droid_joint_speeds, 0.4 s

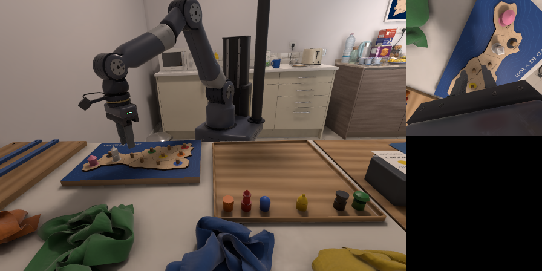R joints 11 39 71 0 70 4, 565 -92 911, 0 0 -100, -26 -97 0, 35. Torso joints 421. Base. Camera 944 394 1170, -80 -45 -40, -47 88 -4

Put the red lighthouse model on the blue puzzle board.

[-0.48, -0.04, 0.06, -0.02, -0.02, 0.56, 0.68, 0.000, 0.000, 0.000, 0.000]
